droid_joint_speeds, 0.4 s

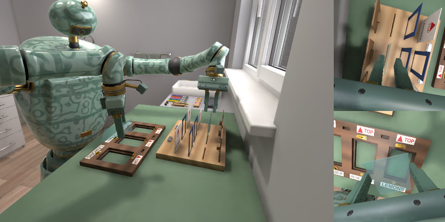R joints 123 31 -94 110 134 -96 65, 491 -66 118, -2 15 -99, 69 -72 -12, 75. L joints 109 34 -73 67 131 -109 -4, 684 201 149, 11 -34 -94, -95 -30 -1, 21. Torso joints 144. Base. Camera 926 -443 377, -53 78 -34, 82 57 2

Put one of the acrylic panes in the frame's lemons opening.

[0.18, -0.06, -0.45, 0.19, 0.05, 0.04, 0.98, 0.36, -0.01, 0.00, 0.00, -0.01, -0.01, 0.00, -0.01, 0.81, 0.000, 0.000, 0.000, 0.000]
